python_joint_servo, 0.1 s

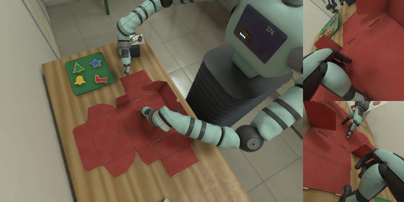R joints 38 57 -37 85 116 -64 -35, 508 -252 54, 5 12 -99, 41 90 13, 25, tips 13 13 90, 13 66 91, 5 36 62. L joints 51 20 -44 71 84 -71 -12, 520 6 10, 0 1 -100, -31 95 1, 61, tips 13 10 103, 13 -91 103, 5 -36 62. Torso joints 296. Base. Camera 680 285 759, -25 -41 -87, -89 44 5
right.servo_j([0.659, 0.991, -0.651, 1.480, 2.023, -1.114, -0.608])
right.gripper.move(0.025)
right.move_thumb(0.013, 0.013, 0.090)
right.move_index(0.013, 0.066, 0.091)
right.move_middle(0.005, 0.036, 0.062)
left.servo_j([0.891, 0.358, -0.775, 1.239, 1.466, -1.239, -0.213])
left.gripper.move(0.061)
left.move_thumb(0.013, 0.010, 0.103)
left.move_index(0.013, -0.091, 0.103)
left.move_middle(0.005, -0.036, 0.062)
torso.move(0.296)
base.move(0.000, 0.000, 0.000)

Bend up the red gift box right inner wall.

right.servo_j([0.622, 0.961, -0.649, 1.430, 2.013, -1.102, -0.677])
right.move_thumb(0.014, 0.013, 0.090)
left.servo_j([0.870, 0.349, -0.771, 1.213, 1.460, -1.207, -0.255])
left.gripper.move(0.046)
left.move_thumb(0.017, -0.001, 0.105)
left.move_index(0.014, -0.089, 0.103)
torso.move(0.295)
